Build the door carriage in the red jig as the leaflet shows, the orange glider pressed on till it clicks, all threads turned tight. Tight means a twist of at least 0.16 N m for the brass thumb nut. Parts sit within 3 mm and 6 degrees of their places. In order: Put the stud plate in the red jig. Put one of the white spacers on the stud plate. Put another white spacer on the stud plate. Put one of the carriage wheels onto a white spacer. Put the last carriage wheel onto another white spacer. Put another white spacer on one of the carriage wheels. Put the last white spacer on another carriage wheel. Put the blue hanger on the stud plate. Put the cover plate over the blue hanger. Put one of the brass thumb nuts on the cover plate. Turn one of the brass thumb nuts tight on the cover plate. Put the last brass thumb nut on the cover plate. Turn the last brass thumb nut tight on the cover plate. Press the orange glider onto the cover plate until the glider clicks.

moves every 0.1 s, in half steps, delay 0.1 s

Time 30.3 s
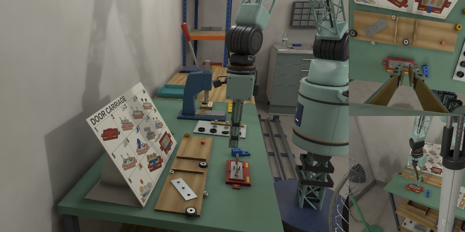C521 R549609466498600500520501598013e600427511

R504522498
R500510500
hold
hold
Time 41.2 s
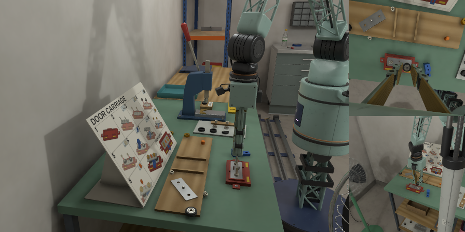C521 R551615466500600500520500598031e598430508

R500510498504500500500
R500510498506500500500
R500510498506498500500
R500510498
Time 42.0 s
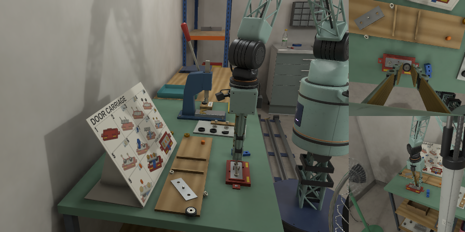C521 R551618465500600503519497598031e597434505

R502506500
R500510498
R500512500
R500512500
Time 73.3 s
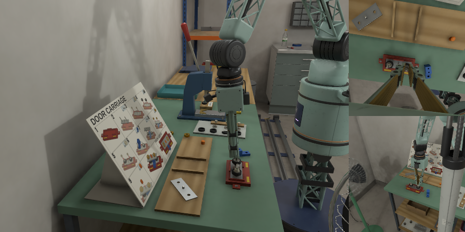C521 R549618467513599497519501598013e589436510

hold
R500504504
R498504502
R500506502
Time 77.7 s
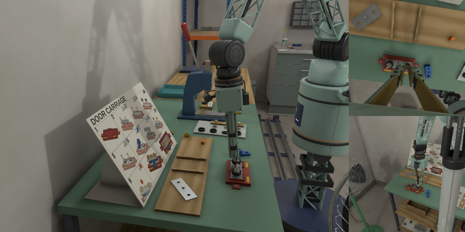C521 R548618467513599498520500598013e589437510

R504504500
R504504502
R502504504
R500504504
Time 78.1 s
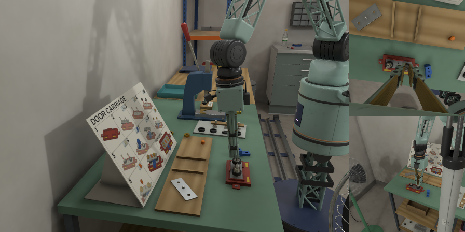C521 R549618467512599497520500598013e589436510

hold
R498504502
hold
R500506500
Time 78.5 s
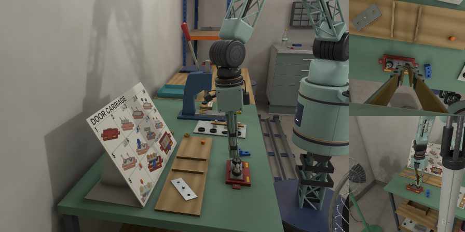C521 R549618467513599497520500598013e589436510

hold
R500510502
R500512502
R500500500500500500500
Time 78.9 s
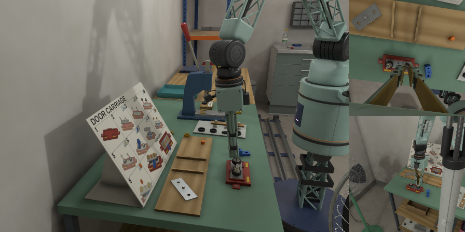C521 R549618467513599497520500598013e589437510

hold
hold
hold
hold
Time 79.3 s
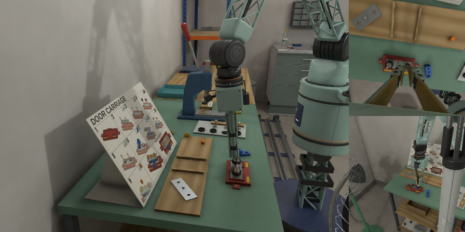C521 R549618467513599497520500598013e589436510

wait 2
R500502502
R498502502500498500500
R498504500
R500504498
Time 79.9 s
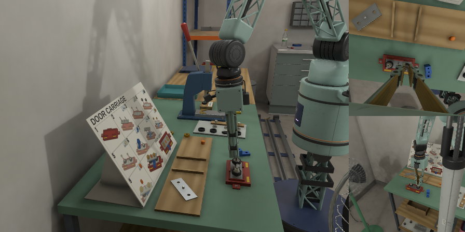C521 R548618467513599497519500598013e589437510

R502504498
R504504498
R504504500
R504504504
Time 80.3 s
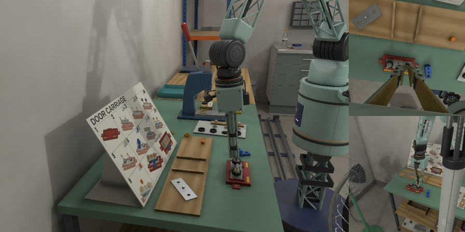C521 R549618466513599497519500598013e589437510

R502504504
R500504506
R498504504502500500500
R496504502
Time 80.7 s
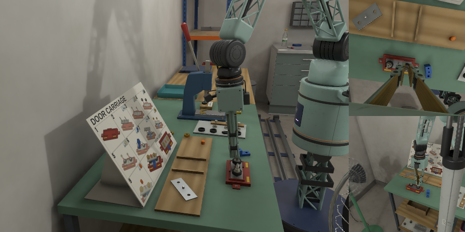C521 R549618467513599497519501598013e589436510

R498504500
R500506500
R502508500
R502510502
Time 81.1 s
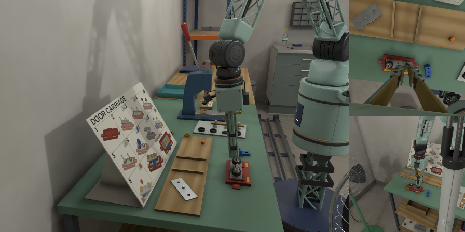C521 R548618467513599497519500598013e589437510

R502512502
R500500500500500500500
hold
hold
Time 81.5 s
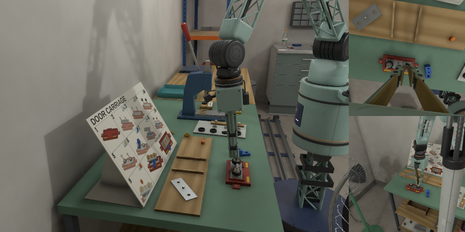C521 R548618467513599497519500598013e589437510

hold
hold
hold
R502500500500500500510
R502500500502500500506
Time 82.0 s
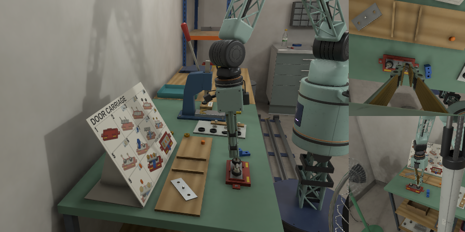C521 R548618467513599497519500598013e589437510

hold
hold
hold
hold
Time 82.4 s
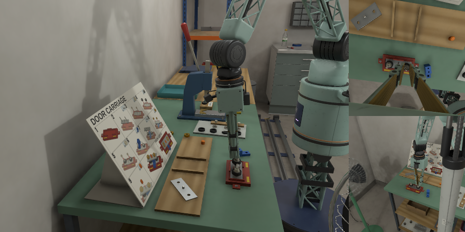C521 R549618467513599498519499598019e589437510

hold
hold
R500500502
hold
R500500502
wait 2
R500488500
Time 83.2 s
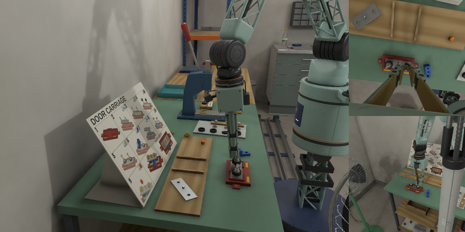C521 R549618467513599498519500598019e589436510

R502474504500504500500
R505468516502520502500
R510476531504538504500
R514486539506552504500
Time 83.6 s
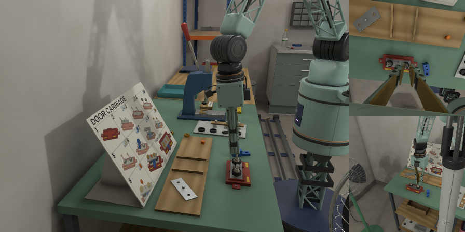C521 R549614468512599498525499597019e592433512

R515492541508558504535
R515498541508560504500
R514500539508560504500
R512500539506560504500
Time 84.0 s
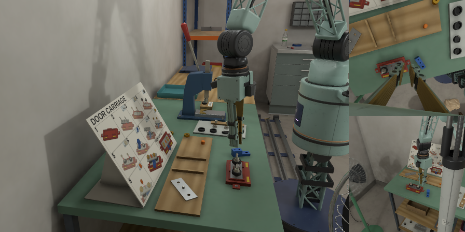C521 R552612477508600498562497579019e595427517

R514504539506560504500
R516510539506560504500
R514518535506558504500
R510530529504552504500
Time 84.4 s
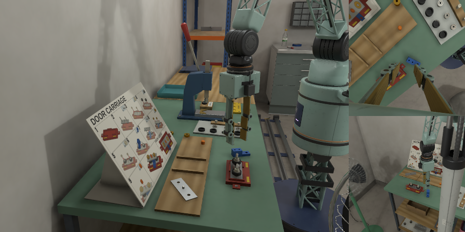C521 R555613485503600498590498544054e597424520

R507536520502542504500
R503532510502524502500
R502522502
R500512500502502500500
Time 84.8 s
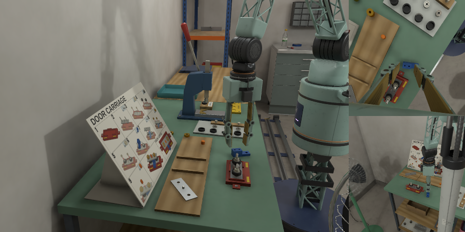C521 R557620490500600499599500515054e594427519

hold
hold
hold
R500512498
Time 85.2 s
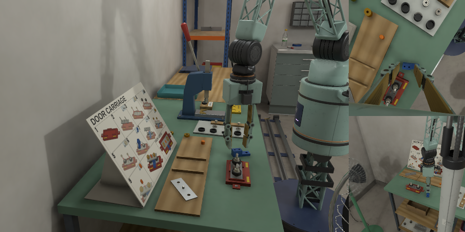C521 R557621490500600500599500514054e593428518

R500524500
R500528500
R500522500
R500514500
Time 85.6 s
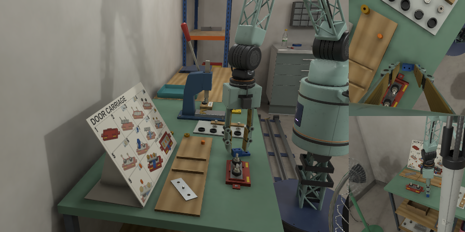C521 R557625490500600500599500514054e591431516

hold
R500500500
R500500500500500500471
hold
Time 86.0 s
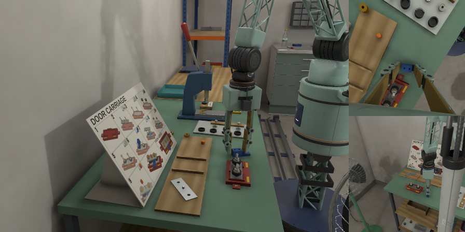C521 R557627490500600500599500514054e590432515

hold
hold
hold
hold
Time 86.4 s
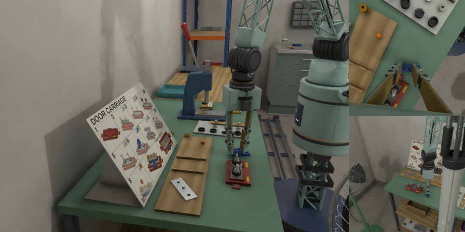C521 R557627490500600500599500514035e590432515

R500498498
R500486498
R500474498500502500500
R499464490500504500500
R495460478500508500500
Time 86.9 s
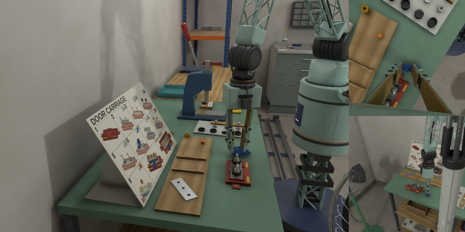C521 R557624489500600500599500513035e592430516

R492460463500512500500
R489464449500516500500
R486472435500520500500
R485474425500522500500
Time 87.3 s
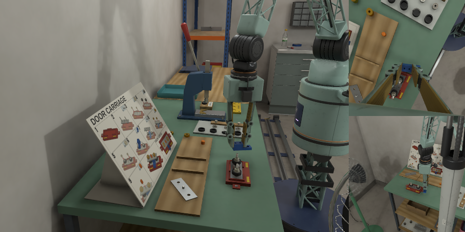C521 R555616482500600500600500505035e597426516

R483476419498524500500
R483480419498524500500
R485488427498520500500
R488498441496512502500
